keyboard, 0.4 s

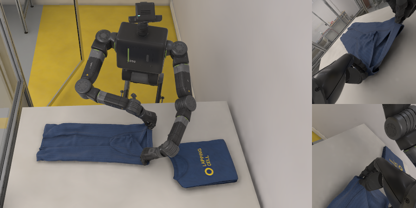R 79 1595 1203, -2 100 0, 98 2 19, 0, tips 15 35 124, 21 50 125, 3 48 126, -13 47 122, -28 49 109. L 81 1647 992, -4 100 0, 96 4 -27, 0, tips 16 -45 123, 21 -58 126, 4 -55 124, -13 -52 122, -28 -54 109. Base. Camera 2465, 6 76 65, 100 -8 0

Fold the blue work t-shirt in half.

L> d1 r27 q2 ring 0 1 0
